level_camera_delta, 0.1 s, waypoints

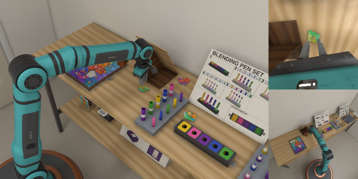R 44 1028 1129, 4 100 6, -55 7 -83, 27. Base. Camera 1092, 0 69 72, 100 1 0

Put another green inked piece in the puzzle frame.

R500525500500501500500 B500500500
